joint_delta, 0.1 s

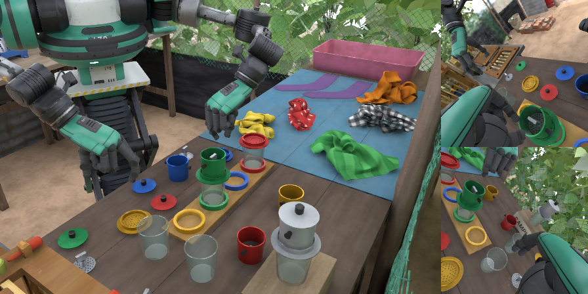R joints -67 145 56 86 127 -35 -29, 562 -84 223, 0 0 -100, 51 86 0, 81, tips 15 -1 125, 24 95 126, 6 96 126, -10 40 66, -21 39 59. L joints 73 52 -67 85 109 -77 -63, 507 196 221, 0 0 -100, 0 100 0, 5, tips 15 -32 124, 15 -61 125, 6 -44 74, -10 -40 66, -21 -39 60. Torso joints 298. Base. Camera 1230 -140 649, -78 36 -51, 42 91 -1

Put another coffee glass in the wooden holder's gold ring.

R500501500500500500501501t500499500i500500500m500500500r500500500l500500500 L500499500497500499498501t500500500i500499500m500500500r500500500l500500500 B500500505
